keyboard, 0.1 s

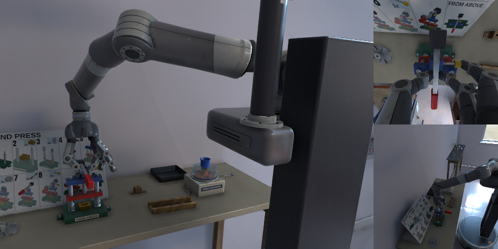R -347 384 986, 6 99 -9, 88 -1 47, 5, tips 0 -15 175, 30 64 179, 0 13 177, -30 97 176. Base. Camera 558, 1 20 98, 100 -5 0

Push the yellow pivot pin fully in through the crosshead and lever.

> a2 s2 x5
